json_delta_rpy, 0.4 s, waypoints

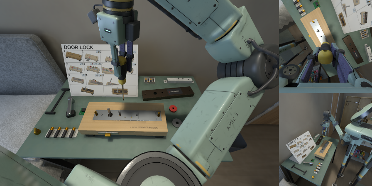R 478 190 330, -2 7 -100, 99 -11 -2, 31. Base. Head 22 48. Camera 229 29 537, 62 25 -74, 37 -93 0

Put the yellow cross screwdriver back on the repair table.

{"arm": {"position": {"x": 96.6, "y": -99.9, "z": -37.9}, "rotation": {"roll": 4.1, "pitch": 0.1, "yaw": 5.1}, "grip": 0.01}, "base": {"forward": -0.2, "left": -0.1, "turn_left": 0.0}, "head": {"pan": -0.2, "tilt": -0.1}}
